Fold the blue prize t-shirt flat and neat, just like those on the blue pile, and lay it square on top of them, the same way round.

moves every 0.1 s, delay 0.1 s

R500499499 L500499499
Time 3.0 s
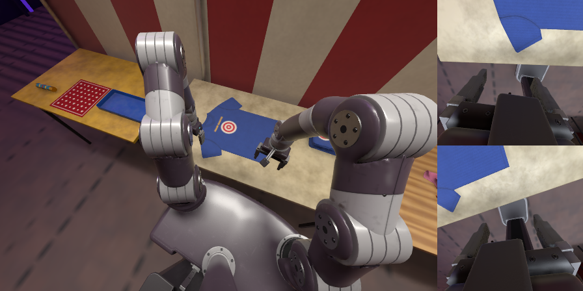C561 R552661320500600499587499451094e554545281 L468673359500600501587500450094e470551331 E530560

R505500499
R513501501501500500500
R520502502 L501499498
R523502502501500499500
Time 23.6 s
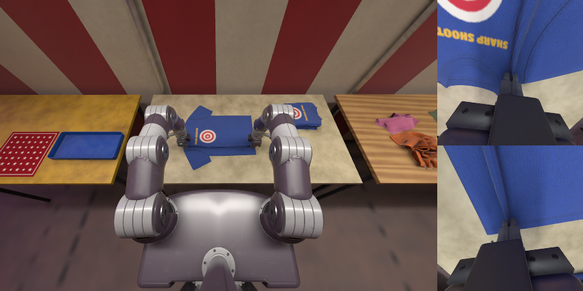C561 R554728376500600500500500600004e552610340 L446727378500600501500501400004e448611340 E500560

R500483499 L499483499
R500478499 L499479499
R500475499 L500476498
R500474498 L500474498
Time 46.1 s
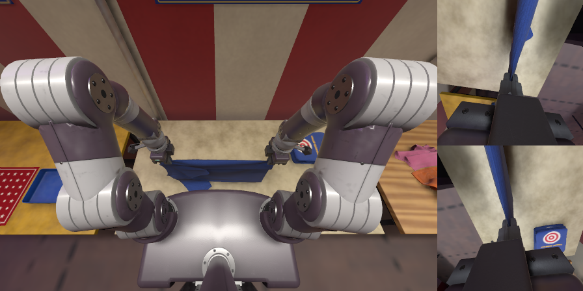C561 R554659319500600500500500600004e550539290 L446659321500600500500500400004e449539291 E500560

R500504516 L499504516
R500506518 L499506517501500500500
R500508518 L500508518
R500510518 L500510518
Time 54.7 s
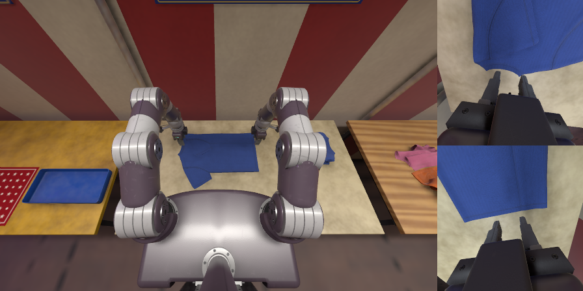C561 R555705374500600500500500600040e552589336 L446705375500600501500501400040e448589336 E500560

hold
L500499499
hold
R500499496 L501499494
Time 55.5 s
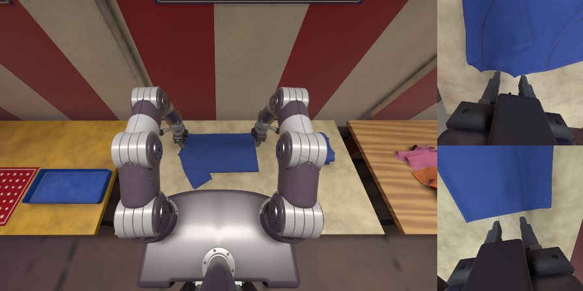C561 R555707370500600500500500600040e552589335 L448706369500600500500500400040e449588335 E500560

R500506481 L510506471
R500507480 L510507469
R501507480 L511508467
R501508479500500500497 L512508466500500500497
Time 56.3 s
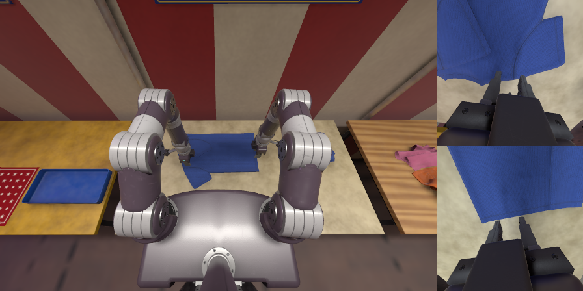C561 R555713355500600500500500600037e553589333 L457713343500600501500501400037e456587331 E500560

R500508479 L511508465
R500507480 L511508467
R499507480 L510508468
R499506482e500503501 L509506470e513508489
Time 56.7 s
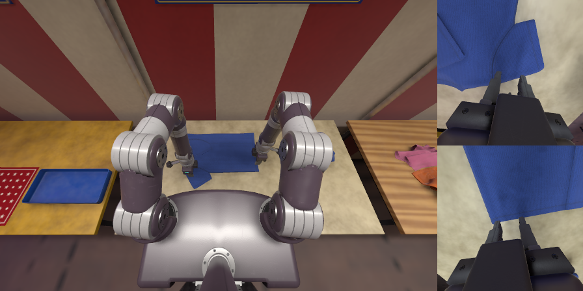C561 R555717347500600500500500600037e554591333 L461716331500600501500501400037e461589329 E500560

R500506482 L508506473500500500500
R500505484 L508505476
R500504487 L507505478
R500504490 L505503485
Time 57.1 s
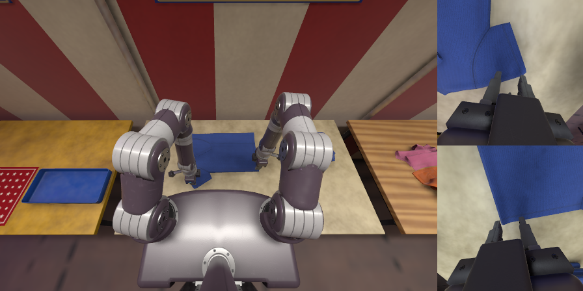C561 R555719340500600500500500600037e554592333 L465719320500600501500501400037e467592326 E500560

L502501492
hold
hold
hold
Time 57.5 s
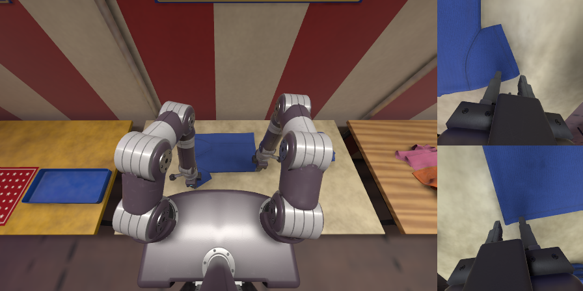C561 R555720338500600500500500600037e554593333 L467720316500600500500500400037e469593325 E500560

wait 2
L499500500
R499499500
L500500500
hold
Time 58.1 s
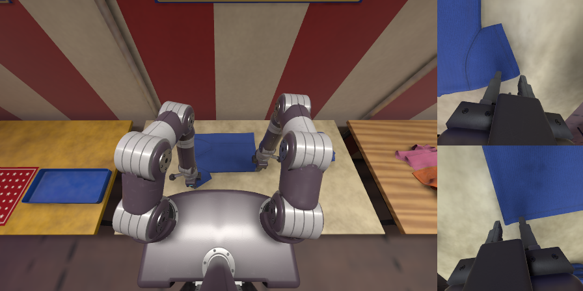C561 R555720338500600500500500600037e554593333 L466720316500600500500500400037e469594325 E500560

hold
R500502500 L500502500
R500506500 L499505500
R500509501 L499507500
R500509502 L500509500
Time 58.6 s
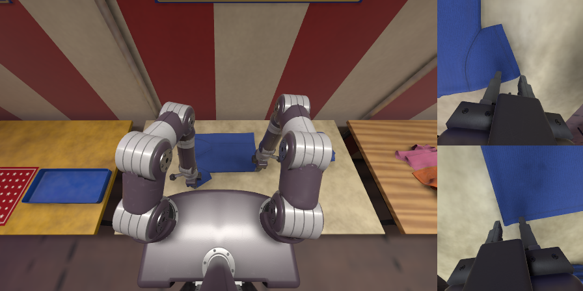C561 R555721338500600500500500600037e554594333 L467721317500600500500500400037e469595326 E500560

R500509502 L500509500
R499510501 L500509500
R499509501 L499508500
R500507501 L500506500
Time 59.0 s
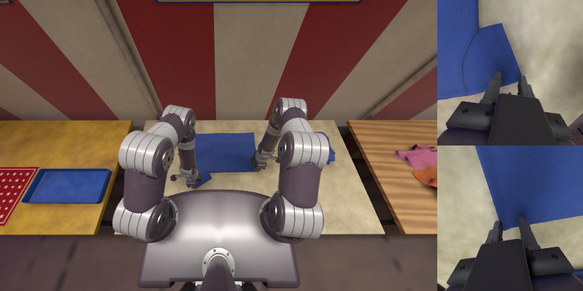C561 R555726339500600500500500600037e554598334 L466725317500600500500500400037e469599326 E500560

L500503499
hold
R499499499501500500497
hold
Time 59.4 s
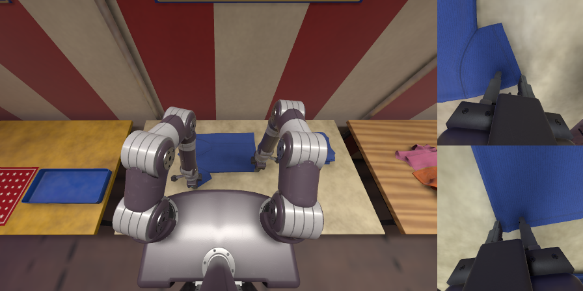C561 R555728340500600500500500600037e554600334 L467727317500600500500500400037e469601326 E500560

hold
R500499499
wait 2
R500500499500500500503 L499501500
R500501499
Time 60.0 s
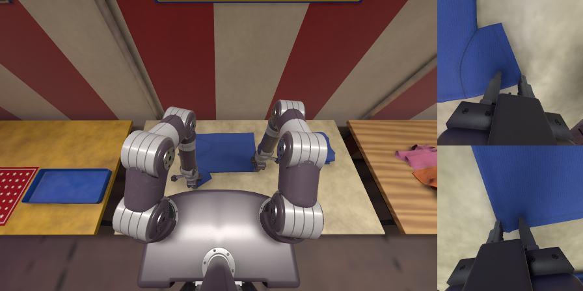C561 R555728340500600500500500600034e554600334 L467727317500600500500500400037e469601326 E500560

L500501499
R499500499500500500497 L500500499500500500497
L500500499500500500496
hold
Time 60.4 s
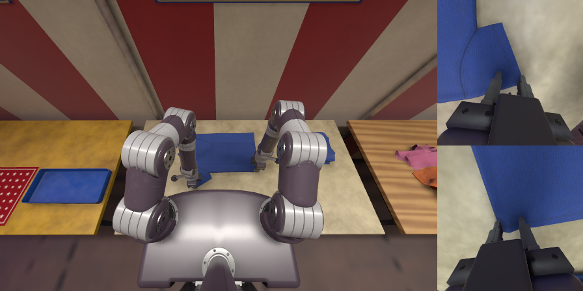C561 R555728340500600500500500600034e554601334 L467727317500600500500500400033e469601326 E500560

L500499499500500500503
hold
hold
hold
R500501499500500500503 L499501499
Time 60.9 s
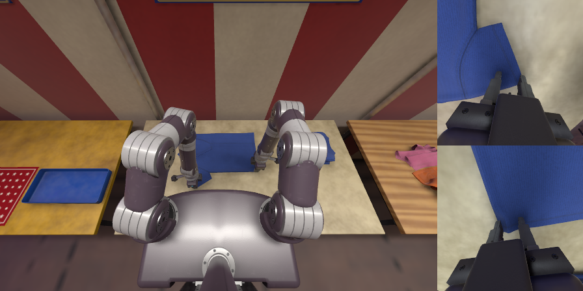C561 R555728340500600500500500600034e554601334 L467727317500600500500500400036e469601327 E500560

R500502499 L499502499
hold
R500502500500500500497
hold
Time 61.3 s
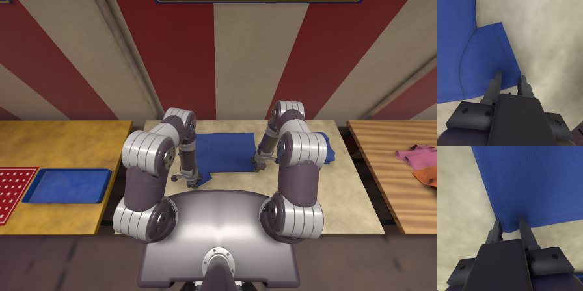C561 R555728340500600500500500600037e554601335 L467728317500600500500500400036e469602327 E500560

R500501499
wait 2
L500502499
R500501499500500500503 L500503499
hold
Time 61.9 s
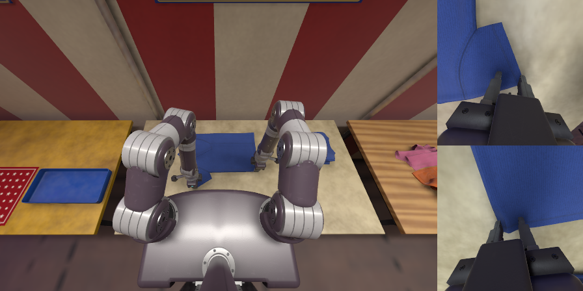C561 R555728340500600500500500600034e554601335 L467728317500600500500500400036e469602327 E500560

hold
R499501499500500500497
hold
hold
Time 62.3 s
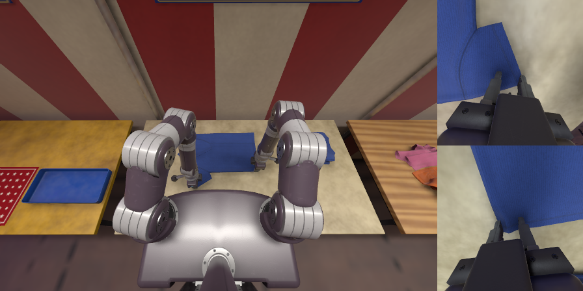C561 R555728340500600501500499600034e554601335 L467728318500600500500500400036e469602327 E500560

R500501499
hold
hold
R500501499500500500496 L500503499500500500492
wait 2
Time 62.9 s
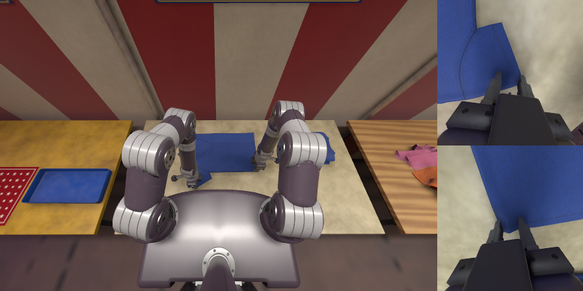C561 R555728340500600501500499600030e554601335 L467728318500600501500501400029e469602327 E500560

hold
R500501499499500500494 L500503499500500500496
hold
R499501499500500500500
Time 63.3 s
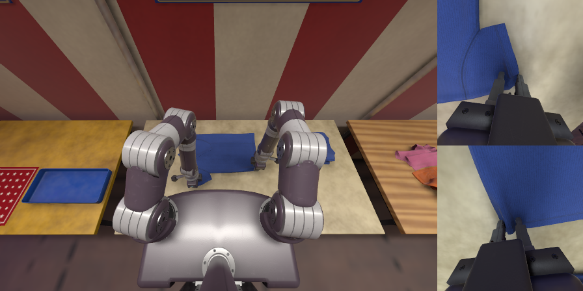C561 R555728340500600500500500600025e554601335 L467728318500600501500501400025e469602327 E500560

hold
hold
hold
hold
R500501499500500500495 L499503499499500500494
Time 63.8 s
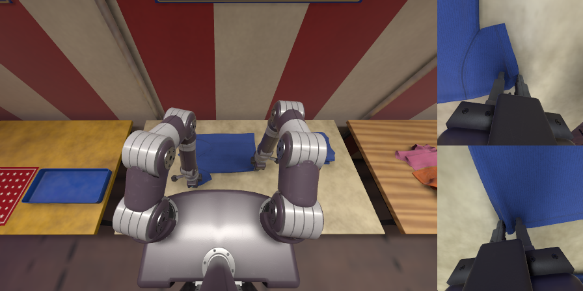C561 R555728340500600500500500600024e554601335 L467728318500600501500501400025e469602327 E500560

hold
L500502499500500500500
hold
hold
